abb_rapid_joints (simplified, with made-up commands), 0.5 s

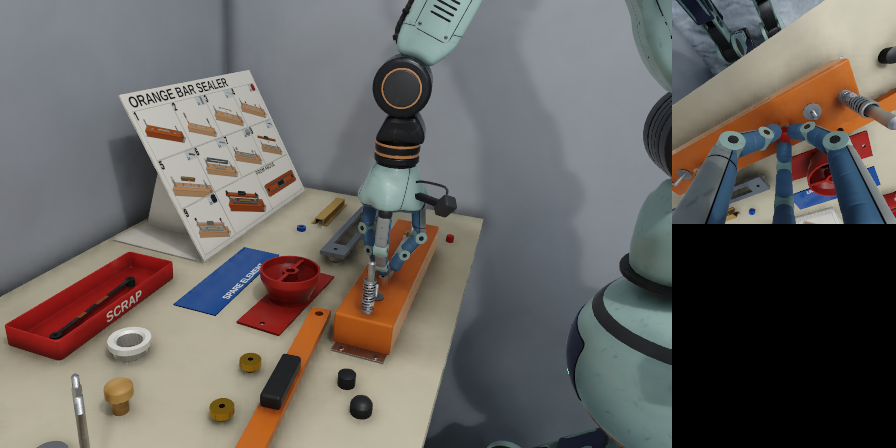R joints -13 14 133 -6 23 -22, 307 75 86, -1 -1 -100, 77 64 -1, 10, tips 0 -12 146, 12 7 146, -12 7 146. Torso joints 212. Base. Camera 51 748 437, 42 -82 -38, -88 -48 7
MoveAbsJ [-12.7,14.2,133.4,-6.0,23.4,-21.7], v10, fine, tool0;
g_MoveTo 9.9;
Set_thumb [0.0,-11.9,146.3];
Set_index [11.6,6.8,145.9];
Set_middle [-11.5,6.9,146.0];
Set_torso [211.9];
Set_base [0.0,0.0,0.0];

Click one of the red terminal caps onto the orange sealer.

MoveAbsJ [-12.7,14.9,133.4,-6.3,22.6,-21.5], v10, fine, tool0;
g_MoveTo 0.0;
Set_thumb [0.0,1.1,139.3];
Set_index [-5.4,-2.2,135.9];
Set_middle [5.5,-2.1,136.0];
Set_base [-0.1,0.0,0.0];
